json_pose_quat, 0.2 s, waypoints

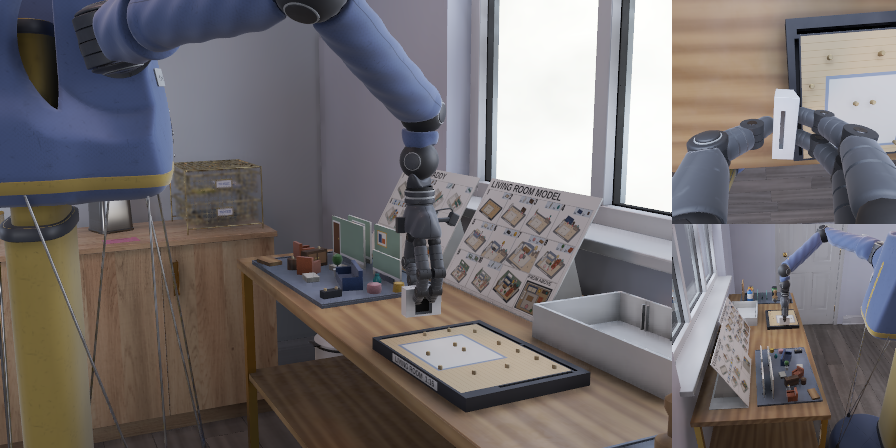R 654 -437 101, 0 -3 -100, 7 -100 3, 21, tips 0 -22 176, 15 21 178, -15 21 178. Base. Camera 195 -1858 508, 20 96 -18, 98 -20 -2
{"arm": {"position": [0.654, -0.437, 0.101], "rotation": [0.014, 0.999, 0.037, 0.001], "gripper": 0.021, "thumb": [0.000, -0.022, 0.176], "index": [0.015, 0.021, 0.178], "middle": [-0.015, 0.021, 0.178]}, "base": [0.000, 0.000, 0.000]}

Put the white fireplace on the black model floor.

{"arm": {"position": [0.669, -0.475, 0.096], "rotation": [0.017, 0.995, 0.096, 0.001], "gripper": 0.006, "thumb": [0.000, -0.010, 0.171], "index": [0.015, 0.011, 0.174], "middle": [-0.015, 0.011, 0.174]}}
